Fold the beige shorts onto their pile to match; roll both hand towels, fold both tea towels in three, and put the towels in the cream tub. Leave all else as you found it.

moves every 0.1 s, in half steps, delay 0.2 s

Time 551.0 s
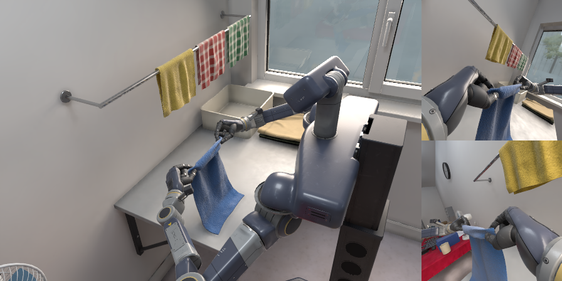C534 R494694540459530414418447520000t518537623i516556625m507545563r490543556l478542551e607670575 L467694494556530578558553438000t518462623i516444625m507455563r490457556l478458551e476688366

R515444494501492530500 L513444490523508516500i507533481
R515444494501492530500t501532484 L515444489525508515500t501468483
R515444494504492530500 L513444490525508515500
R512448493503492529500i507467481 L509448492522508515500
R507468496500496516500 L506468494514506508500
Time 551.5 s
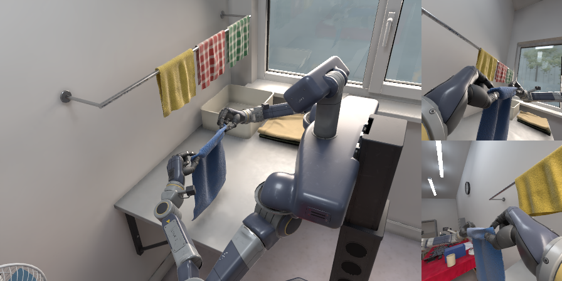C534 R498677537460521411434426512000t519538623i516556625m507545563r490543556l478542551e609675574 L472678492558521579543574448000t519461623i516444625m507455563r490457556l478458551e477693366

R502488499499498505500
hold
L499498498502500499500
hold
hold
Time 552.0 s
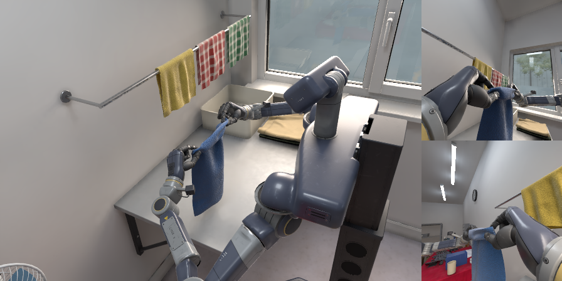C534 R500672536461517409441420510000t520538623i516556625m507545563r490543556l478542551e608677574 L473672491560518578537580453000t520461623i516444625m507455563r490457556l478458551e476695368

hold
hold
hold
hold
hold
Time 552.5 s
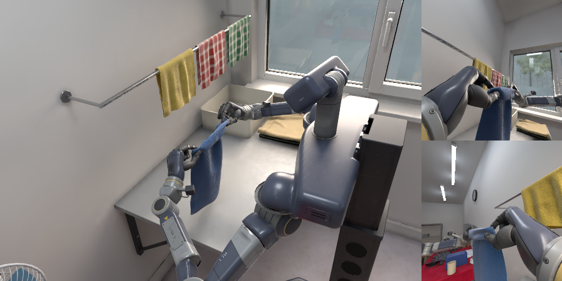C534 R500672536461517409441420510000t520538623i516556625m507545563r490543556l478542551e608677574 L473672491560517578538580454000t520461623i516444625m507455563r490457556l478458551e476696369

hold
hold
hold
hold
hold
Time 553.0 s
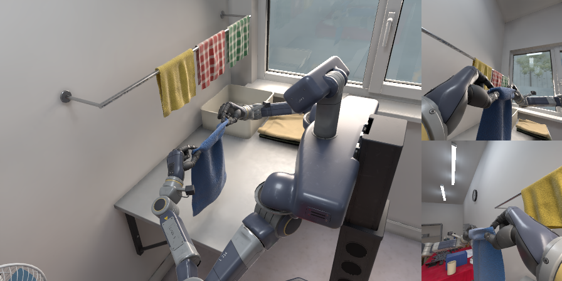C534 R500672536461517409441420510000t520538623i516556625m507545563r490543556l478542551e608677574 L473672491560517578538580454000t520461623i516444625m507455563r490457556l478458551e476696369

hold
hold
hold
hold
hold
